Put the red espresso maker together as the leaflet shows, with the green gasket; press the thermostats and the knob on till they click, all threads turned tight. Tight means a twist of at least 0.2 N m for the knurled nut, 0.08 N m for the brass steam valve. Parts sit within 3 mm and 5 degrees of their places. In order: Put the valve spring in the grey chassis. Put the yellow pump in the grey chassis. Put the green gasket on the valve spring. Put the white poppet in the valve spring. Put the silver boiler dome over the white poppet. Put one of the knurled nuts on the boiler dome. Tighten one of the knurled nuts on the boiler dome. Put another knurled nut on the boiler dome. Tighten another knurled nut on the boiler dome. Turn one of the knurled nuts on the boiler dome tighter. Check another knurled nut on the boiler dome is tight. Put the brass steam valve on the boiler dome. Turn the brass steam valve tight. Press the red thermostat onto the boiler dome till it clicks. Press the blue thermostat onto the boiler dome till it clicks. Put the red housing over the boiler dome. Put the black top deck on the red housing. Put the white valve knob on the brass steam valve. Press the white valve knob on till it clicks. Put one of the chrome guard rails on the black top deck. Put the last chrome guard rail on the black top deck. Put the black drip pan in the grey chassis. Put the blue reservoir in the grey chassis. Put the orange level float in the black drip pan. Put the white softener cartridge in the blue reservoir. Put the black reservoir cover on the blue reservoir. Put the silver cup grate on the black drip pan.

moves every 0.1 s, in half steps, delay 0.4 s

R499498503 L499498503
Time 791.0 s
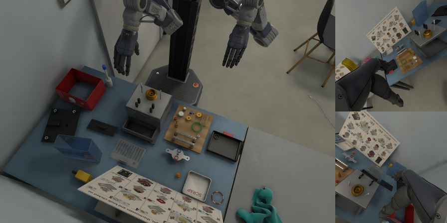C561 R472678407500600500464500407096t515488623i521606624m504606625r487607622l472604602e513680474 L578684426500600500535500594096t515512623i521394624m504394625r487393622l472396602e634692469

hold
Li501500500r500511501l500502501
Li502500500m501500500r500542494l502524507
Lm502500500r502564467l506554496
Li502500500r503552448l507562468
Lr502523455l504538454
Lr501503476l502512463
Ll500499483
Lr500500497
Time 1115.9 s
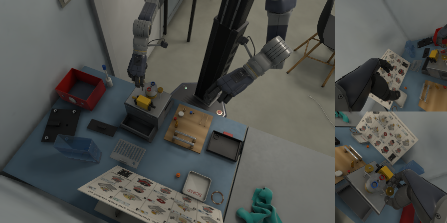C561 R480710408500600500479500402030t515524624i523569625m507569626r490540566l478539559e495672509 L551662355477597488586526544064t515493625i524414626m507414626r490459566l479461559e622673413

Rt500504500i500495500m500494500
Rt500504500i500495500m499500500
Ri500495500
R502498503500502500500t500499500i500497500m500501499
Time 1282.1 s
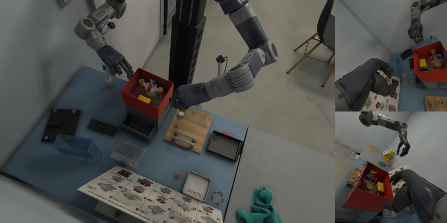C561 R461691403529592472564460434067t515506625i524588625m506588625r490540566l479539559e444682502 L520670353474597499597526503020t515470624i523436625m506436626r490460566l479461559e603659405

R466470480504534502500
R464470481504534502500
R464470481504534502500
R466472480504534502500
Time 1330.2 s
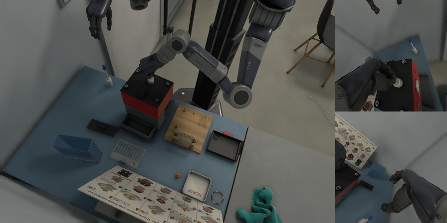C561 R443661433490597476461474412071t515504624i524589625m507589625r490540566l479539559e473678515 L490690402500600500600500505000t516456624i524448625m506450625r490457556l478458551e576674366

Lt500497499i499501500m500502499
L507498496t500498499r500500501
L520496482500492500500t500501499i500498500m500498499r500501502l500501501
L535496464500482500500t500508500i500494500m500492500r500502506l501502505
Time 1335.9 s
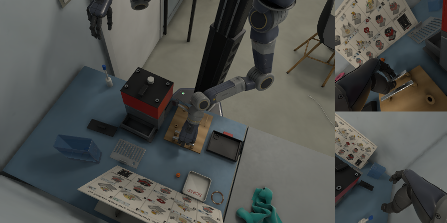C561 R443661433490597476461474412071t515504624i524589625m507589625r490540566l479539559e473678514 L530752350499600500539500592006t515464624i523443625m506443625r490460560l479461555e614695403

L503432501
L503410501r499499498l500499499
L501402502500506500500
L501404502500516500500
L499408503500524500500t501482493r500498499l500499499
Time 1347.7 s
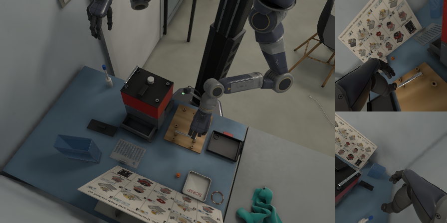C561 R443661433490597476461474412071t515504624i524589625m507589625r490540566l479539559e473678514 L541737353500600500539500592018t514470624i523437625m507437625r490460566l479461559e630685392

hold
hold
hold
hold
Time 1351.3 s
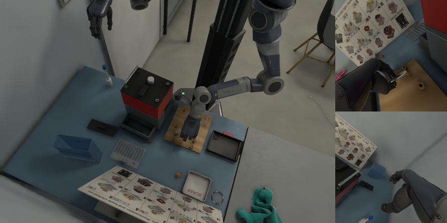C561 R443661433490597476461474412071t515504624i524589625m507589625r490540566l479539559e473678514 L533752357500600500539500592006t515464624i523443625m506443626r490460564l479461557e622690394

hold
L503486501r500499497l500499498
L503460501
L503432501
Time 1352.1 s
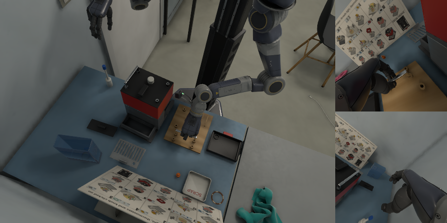C561 R443661433490597476461474412071t515504624i524589625m507589625r490540566l479539559e473678514 L533741357500600500539501592006t515464624i523443625m506444626r490459558l478459552e623689393

L500438500500534500500
L499442503500536500500
L499444503500536500500
L498444505500536500500
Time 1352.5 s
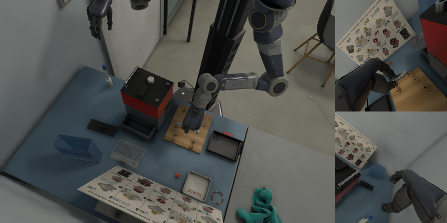C561 R443661433490597476461474412071t515504624i524589625m507589625r490540566l479539559e473678514 L533725357500600499549501587006t515464624i523443625m506444626r490458556l478458551e624687389

L495444507500536500500
L493444508500536500500
L493444511500536500500
L488446516501536502500
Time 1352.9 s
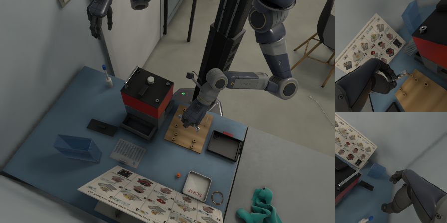C561 R443661433490597476461474412071t515504624i524589625m507589625r490540566l479539559e473678514 L532712358500600499571501570006t515464624i523443625m506444626r490457556l478458551e628680380

L483452519503536501500
L479458524502536499500
L474466531500536500500
L468472537501536502500
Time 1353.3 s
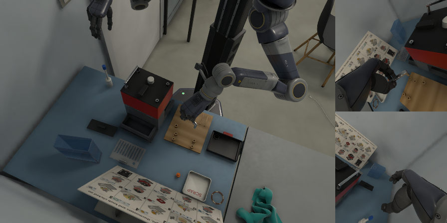C561 R443661433490597476461474412071t515504624i524589625m507589625r490540566l479539559e473678514 L530700360500600499588501547006t515464624i523443625m506444626r490457556l478458551e629672371

L466476538501536502500
L466480538500536500500e461474467
L466480538500536500500e458474466
L465480540500536500500e454478471
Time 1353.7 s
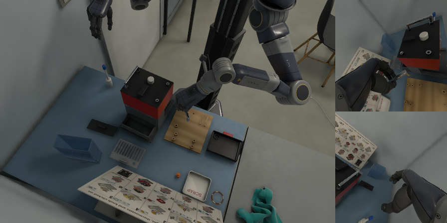C561 R443661433490597476461474412071t515504624i524589625m507589625r490540566l479539559e473678514 L523691367500600500599500517006t515464624i523443625m506444626r490457556l478458551e624665362

L465480540501534502500e449480476
L465480540501534502500
L466480538500536500500
L466488538500536500500
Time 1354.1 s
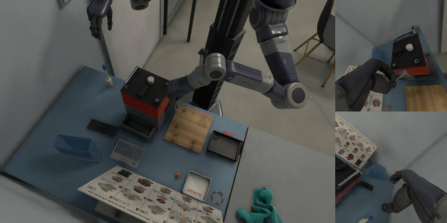C561 R443661433490597476461474412071t515504624i524589625m507589625r490540566l479539559e473678515 L515687376500600500599500489006t515464624i523443625m506444626r490457556l478458551e614660355

L468498537501534502500
L477510529501526502500
L492518514500512500500
L502518503500504500500
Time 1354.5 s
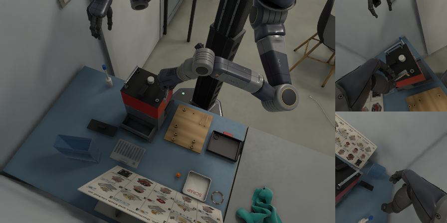C561 R443661433490597476461474412071t515504624i524589625m507589625r490540566l479539559e473678515 L508684383500600500594500466006t515464624i523443625m506444626r490457556l478458551e602656351

hold
hold
hold
hold
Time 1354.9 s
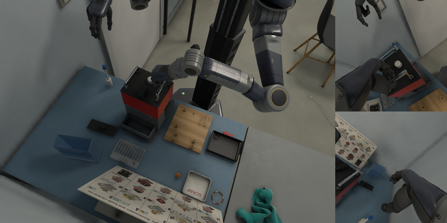C561 R443661433490597476461474412071t515504624i524589625m507589625r490540566l479539559e473678515 L504687387500600500589500454006t515464624i523443625m506444626r490457556l478458551e597657351

hold
L503500501t501481493i499509496
L502502499501500502500
L502506499501502502500
L502508499
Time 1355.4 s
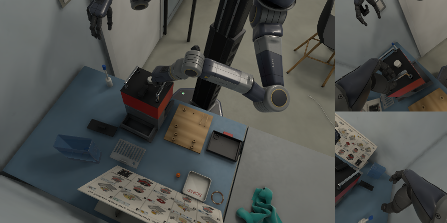C561 R443661433490597476461474412071t515504624i524589625m507589625r490540566l479539559e473678515 L504688387500600500589500454006t515464624i523443625m506444626r490457556l478458551e598658351

L503510501
L503510501
L503508501
L503508501
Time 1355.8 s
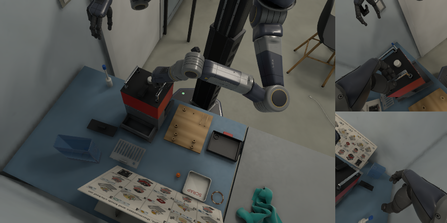C561 R443661433490597476461474412071t515504624i524589625m507589625r490540566l479539559e473678515 L504689386500600501588501453006t515464624i524443625m506444626r490457556l478458551e598659352

L503510501
L502512499
L501510497
L502506499e502498499
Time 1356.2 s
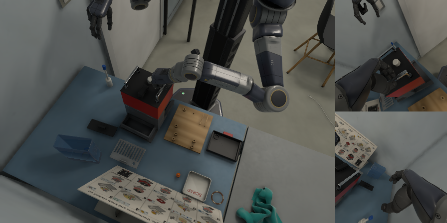C561 R443661433490597476461474412071t515504624i524589625m507589625r490540566l479539559e473678515 L504691387499600501588501453006t515464624i524443625m506444626r490457556l478458551e599660353

Le499496498
hold
hold
L502502499
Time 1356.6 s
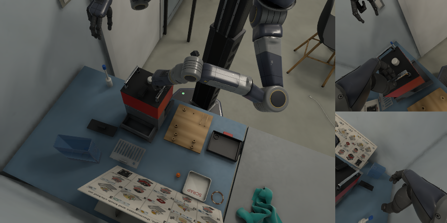C561 R443661433490597476461474412071t515504624i524589625m507589625r490540566l479539559e473678515 L504693387499600501588501453006t515464624i524444625m506444625r490457556l478458551e599660353

hold
hold
L503498501
hold
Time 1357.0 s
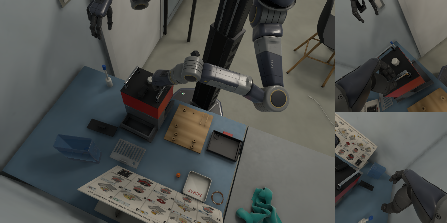C561 R443661433490597476461474412071t515504624i524589625m507589625r490540566l479539559e473678515 L504693387499600501588501453006t515464624i524444625m506444625r490457556l478458551e599660353

hold
hold
L503500501t500488496i499505498m499507497
Lt500498500i500501500m500501500
Lt500501500i500499500m500499500
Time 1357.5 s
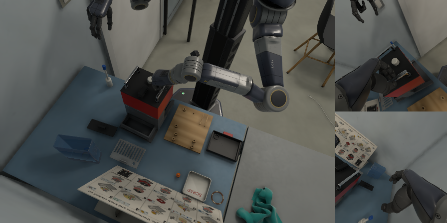C561 R443661433490597476461474412071t515504624i524589625m507589625r490540566l479539559e473678514 L504693387500600501588501453006t515464624i524444625m506444626r490457556l478458551e599660353

Lt500502500i500497500m500498500
Lt500503500i500496500m500496500
hold
Lt500502500i500499500
Li500499500m500498500r500502504l501502502
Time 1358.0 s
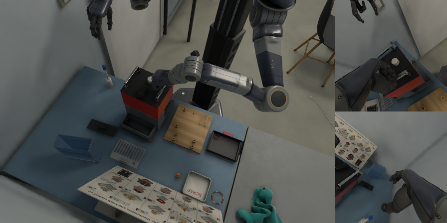C561 R443661433490597476461474412071t515504624i524589625m507589625r490540566l479539559e473678515 L504693387500600501588501453010t515467625i524441625m506442626r490457556l478458551e599660353

Lm500498499r500501503l501503503
Lm500499499r500502507l500501504
L503496501r500500504l500501503
L503490501i499499500r500500504
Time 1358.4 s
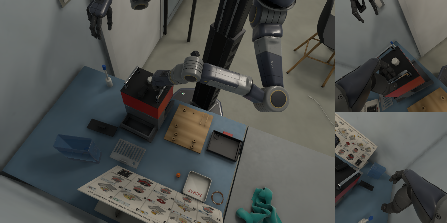C561 R443661433490597476461474412071t515504624i524589625m507589625r490540566l479539559e473678515 L504693387500600501588501453015t515469625i524439625m506438626r490458558l479459552e599660353

L503482501r500500502l500500502
L503474501r500500502l501500502
L501472502r500500502
L501476502l501500502
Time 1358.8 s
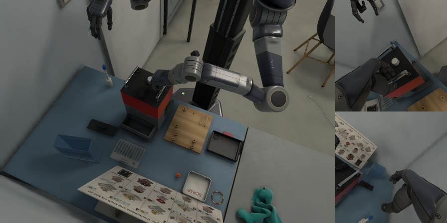C561 R443661433490597476461474412071t515504624i524589625m507589625r490540566l479539559e473678515 L504692386500600501588501453016t515469625i524438625m506438625r490459563l478461556e599660353

L503484501r500501501l500500502
L503492501r500501501
hold
hold
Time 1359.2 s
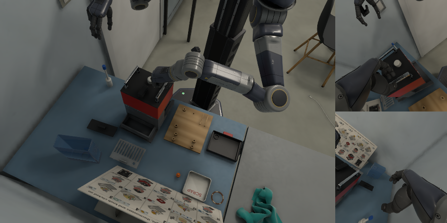C561 R443661433490597476461474412071t515504624i524589625m507589625r490540566l479539559e473678515 L504687386499600501588501453016t515469625i523437625m506438625r490459565l479461558e598658351

L510490478501492502500t500502500i500498500m500497500
L518482451502484503500t500508500i500492500m500492500
L526486428500476504500t500508500m500492500e550496504
L533494408500468504500e558500509
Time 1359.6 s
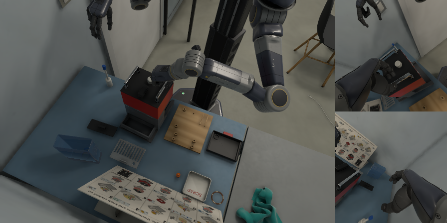C561 R443661433490597476461474412071t515504624i524589625m507589625r490540566l479539559e473678515 L505686386499600501589501454016t515469625i523437625m506438625r490460566l478461559e598657351

L535498400502466503500e556506514
L534504402502466503500e548508516
L530522412500464504500
L525544423500464504500
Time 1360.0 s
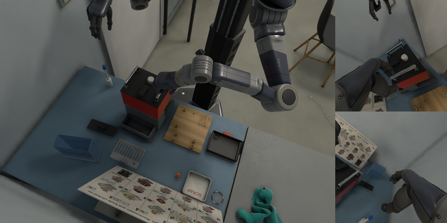C561 R443661433490597476461474412071t515504624i524589625m507589625r490540566l479539559e473678515 L510683368496600502596504473032t515477625i523430625m506429625r490460566l478461559e608657352

L520570447498466504500
L513592470498468504500e521552545
L506602487499476503500e513552548
L502600496498486501500e504548544
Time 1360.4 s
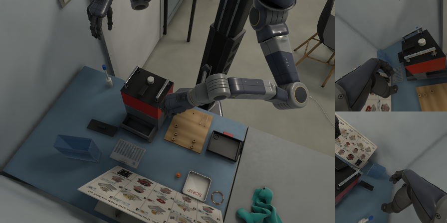C561 R443661433490597476461474412071t515504624i524589625m507589625r490540566l479539559e473678515 L516691349492600501600508500033t515477625i523430625m506429625r490460566l478461559e618662358

L502582499498494501500e500534532
L501558502
L501528502
hold
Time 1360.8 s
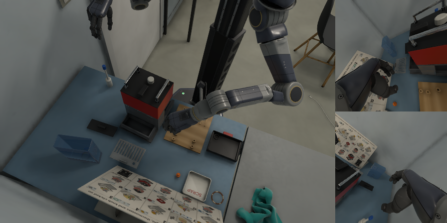C561 R443661433490597476461474412071t515504624i524589625m507589625r490540566l479539559e473678515 L517713346491600499598509516033t515477625i523429625m506429625r490460566l478461559e622673368

L503500501
hold
B499500501
B494496506
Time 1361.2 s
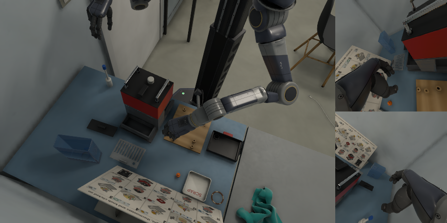C561 R443661433490597476461474412071t515504624i524589625m507589625r490540566l479539559e473678515 L517718346490600499598510516033t515477625i523429625m506429625r490460566l478461559e622676371

B485489515
B475480526
B466473536
B459468544
B455464549
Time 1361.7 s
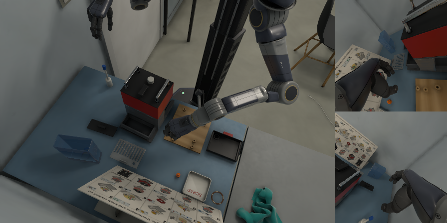C561 R444661432490597476463475411071t515504624i524589625m507589625r490540566l479539559e473678516 L520719347491600499598509518033t515477625i523429625m506429625r490460566l478461559e625676376

B453461551
B453462551
B456464548
B461468543
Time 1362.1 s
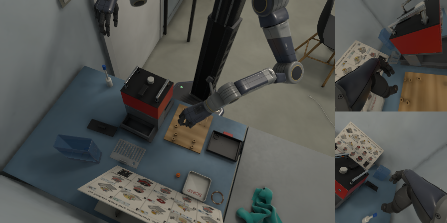C561 R453660442494597475477474406071t515504624i524589625m507589625r490540566l479539559e469678525 L541718368491600497594510532033t515477625i523429625m506429625r490460566l478461559e638676406

B467474536
B475481527
B485489516
hold
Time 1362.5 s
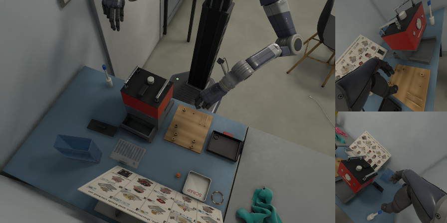C561 R459661449498597474490474404071t515504624i524589625m507589625r490540566l479539559e463678534 L556718389491600496588510546033t515477625i523429625m506429625r490460566l478461559e647676442

hold
hold
hold
hold
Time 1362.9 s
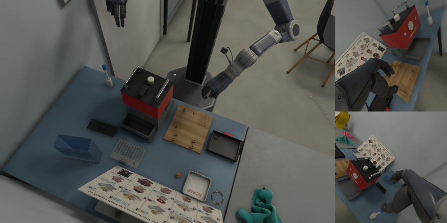C561 R461661452499596474494474404071t515504624i524589625m507589625r490540566l479539559e461678537 L561718395491600495587510549033t515477625i523429625m506429625r490460566l478461559e650676455

hold
hold
hold
hold
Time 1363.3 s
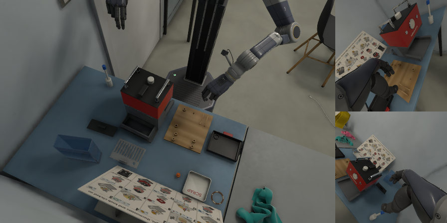C561 R461661450499597474494474404071t515504624i524589625m507589625r490540566l479539559e461678537 L561719394491600496587509549033t515477625i523429625m506429625r490460566l478461559e650676455

hold
L515512487498492501500
L530524472498482501500
L538534458499474503500
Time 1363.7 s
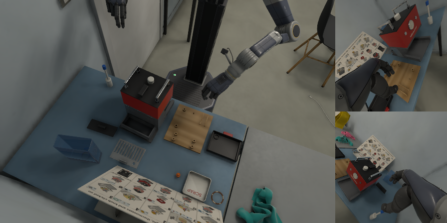C561 R461661450499597474494474404071t515504624i524589625m507589625r490540566l479539559e461678537 L561719394491600496587509549033t515477625i523429625m506429625r490460566l478461559e650676455

L545540449498470504500
L547544446497468502500
L547544446497468502500
L546544447497470502500
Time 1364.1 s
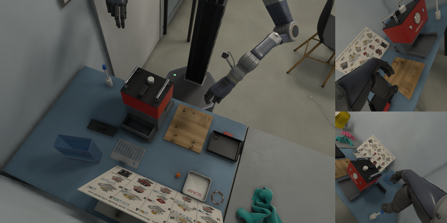C561 R461661451499597474494474404071t515504624i524589625m507589625r490540566l479539559e461678537 L567725387491599494578511562033t515477625i523429625m506429625r490460566l478461559e649678458

L546544447497468502500e482512501
L546544447494468501500e480510497
L545544449494470501500
L539546455497470502500
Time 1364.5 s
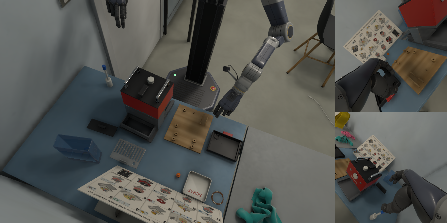C561 R461661451499597474494474404071t515504624i524589625m507589625r490540566l479539559e461678537 L578735374491599490561513578033t515477625i523429625m506429625r490460566l478461559e646682461

L530546464497474502500
L517536481497486499500
L505522497
L501510502497498499500
